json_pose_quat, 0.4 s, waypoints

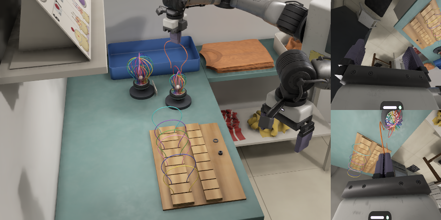R 346 -569 1174, 0 0 -100, -97 -24 0, 1. L 620 213 1327, 0 0 -100, 0 -100 0, 94. Base. Camera 1278 666 1976, -46 -65 -60, -80 59 -3
{"right": {"position": [0.346, -0.569, 1.174], "rotation": [0.001, -0.786, 0.618, 0.000], "gripper": 0.001}, "left": {"position": [0.620, 0.213, 1.327], "rotation": [0.000, 1.000, 0.000, 0.000], "gripper": 0.094}, "base": [0.000, 0.000, 0.000]}

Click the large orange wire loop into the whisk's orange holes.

{"right": {"position": [0.313, -0.601, 1.171], "rotation": [0.001, -0.739, 0.674, 0.001], "gripper": 0.000}, "left": {"position": [0.620, 0.212, 1.328], "rotation": [0.000, 1.000, 0.001, 0.000]}}
